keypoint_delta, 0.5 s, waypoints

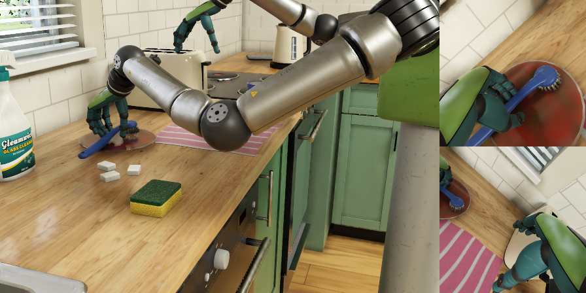R -64 167 1359, 0 100 0, -97 0 25, 96, tips 15 -12 123, 21 106 124, 4 106 125, -13 107 122, -28 104 102. L -265 352 1155, 7 99 11, 84 0 -55, 31, tips 15 -24 125, 21 -70 126, 4 -69 125, -13 -69 121, -27 -72 109. Camera 391, 0 32 95, 100 -1 0

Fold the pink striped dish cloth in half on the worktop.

R515525502477500507522500495t500516501i500484501m500486500r500486500l500490505 L510462502529499481471499519t500518500i500482500m500482500r500482501l500484500
